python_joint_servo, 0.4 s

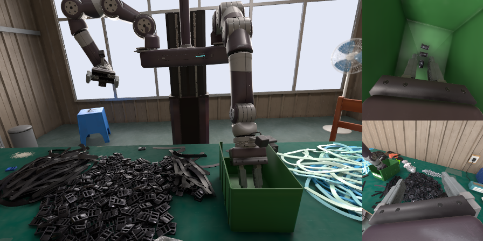R joints 77 57 22 124 -94 -79 140, 317 -320 315, 92 37 -15, 40 -88 27, 94. L joints 0 90 14 53 14 -9 169, 616 192 28, 52 3 -86, 5 -100 -1, 29. Torso joints 857. Camera 1081 49 405, -94 -8 -33, -7 100 -6
right.servo_j([1.336, 0.997, 0.388, 2.171, -1.644, -1.373, 2.440])
right.gripper.move(0.094)
left.servo_j([-0.007, 1.578, 0.242, 0.930, 0.237, -0.156, 2.957])
left.gripper.move(0.029)
torso.move(0.857)

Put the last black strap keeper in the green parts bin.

right.servo_j([1.338, 0.997, 0.388, 2.172, -1.645, -1.373, 2.439])
left.servo_j([-0.009, 1.344, 0.364, 1.127, 0.157, -0.243, 3.015])
